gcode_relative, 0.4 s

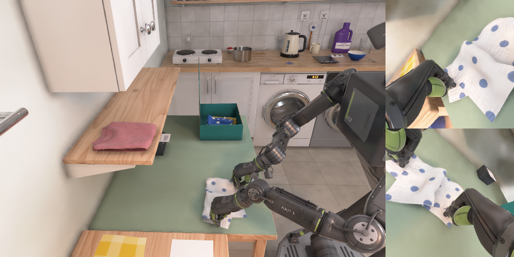R 506 21 836, 9 0 -100, 98 -19 9, 0, tips 11 50 121, 21 44 123, 1 51 126, -12 47 122, -28 49 109. L 595 186 835, 9 1 -100, -96 28 -8, 0, tips 12 -51 121, 21 -46 124, 1 -50 126, -13 -47 121, -28 -49 109. Base. Camera 647 851 1625, 6 -86 -51, -100 -5 -3

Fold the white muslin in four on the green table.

T1 G91 G1 X-12.2 Y-9.0 Z0.0 A-0.3 B0.2 C1.8 S0.0
T2 G91 G1 X-24.1 Y1.3 Z-1.1 A-0.1 B0.1 C3.8 S0.0
